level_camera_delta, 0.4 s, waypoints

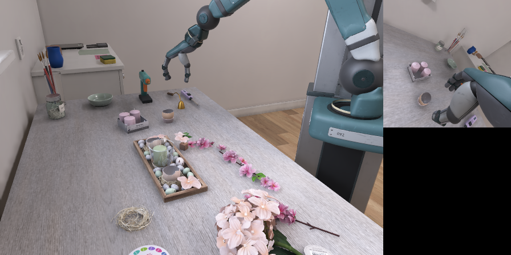R -53 273 1016, 1 100 -1, -88 1 47, 64, tips 15 8 124, 21 87 126, 4 87 125. Camera 451, 0 42 91, 100 0 0

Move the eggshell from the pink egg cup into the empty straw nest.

R460572506500498501503t500498500i500501500m500501500
